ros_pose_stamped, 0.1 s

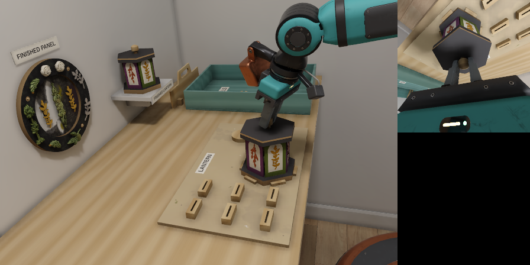R 436 -162 150, 26 -22 -94, 65 76 0, 22. Camera 544 559 512, 7 -88 -46, -99 -2 -11
pose: {position: {x: 0.4356, y: -0.1616, z: 0.1503}, orientation: {x: 0.340, y: 0.925, z: -0.062, w: 0.161}}
gripper: {position: 0.0221}

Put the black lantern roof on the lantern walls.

pose: {position: {x: 0.4366, y: -0.1616, z: 0.1473}, orientation: {x: 0.340, y: 0.924, z: -0.062, w: 0.161}}
gripper: {position: 0.0381}
